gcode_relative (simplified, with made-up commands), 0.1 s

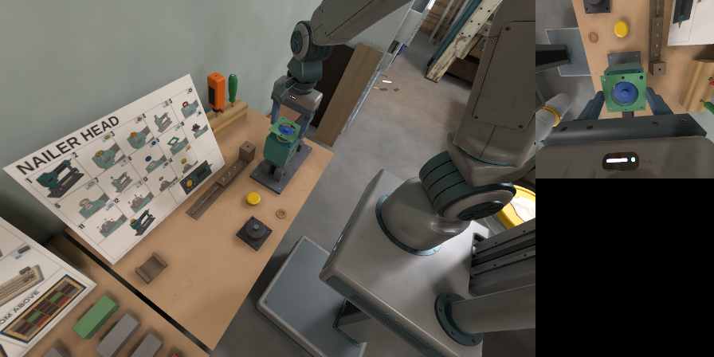R 442 -30 220, 0 0 -100, 100 6 0, 75. Base. Camera 253 453 650, 24 -56 -79, -81 -57 16

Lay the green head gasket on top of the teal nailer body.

G91 G1 X-0.3 Y0.3 Z-3.0 A0.0 B0.0 C0.0 S69.3
